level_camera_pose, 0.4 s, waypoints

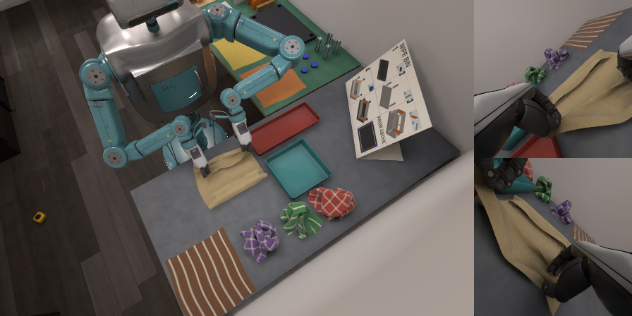R -189 1007 447, 1 100 -2, 43 -2 -90, 22, tips 15 31 123, 21 67 124, 4 69 124. L -19 947 512, 1 100 -1, -50 1 86, 0, tips 15 -45 121, 21 -53 124, 4 -55 123. Base. Camera 1781, -4 90 44, 100 5 0
R453752362501600498543498410022t500500500i500500500m500500500 L495737378501600499450501586000t500500500i500500500m500500500 B500500500

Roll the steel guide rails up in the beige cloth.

R453753362501600498543498410031t500493502i500502501m500501501 Lt502494497i500506498m500501500
